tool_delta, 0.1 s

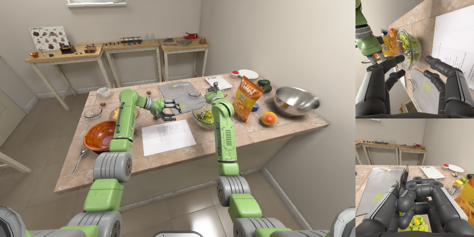R 193 439 675, 0 22 98, 99 -15 3, 0, tips 21 27 116, 18 -10 77, -18 -15 81, -18 18 115. L -10 498 542, 83 53 18, -52 85 -11, 42, tips 19 29 147, 18 -29 147, -18 -29 147, -18 29 147. Base. Head 0 45. Camera 647, 0 71 71, 100 0 0

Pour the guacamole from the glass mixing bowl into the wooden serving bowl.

R509527496509500493500t499505491i500497505m500498504r500508487 L500500500500500500499t500499500i500500500m500500500r500500500
